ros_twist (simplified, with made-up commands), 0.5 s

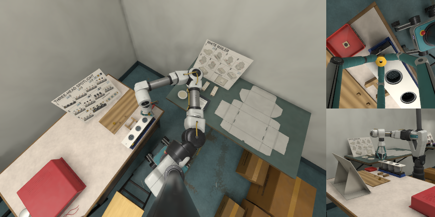R 414 -160 124, 0 1 -100, -60 80 1, 18, tips 0 -15 198, 15 8 198, -13 9 199. Base. Camera 131 -46 987, 25 -25 -93, -70 -71 0

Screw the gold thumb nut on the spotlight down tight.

twist: {linear: {x: 0.000, y: 0.000, z: 0.000}, angular: {x: 0.00, y: 0.00, z: 0.00}}
gripper: {position: 0.024}
thumb: {thumb_x: 0.000, thumb_y: -0.038, thumb_z: 0.012}
index: {index_x: 0.056, index_y: 0.018, index_z: 0.021}
middle: {middle_x: -0.047, middle_y: 0.041, middle_z: 0.021}
cmd_vel: {linear: {x: 0.000, y: 0.000}, angular: {z: 0.000}}
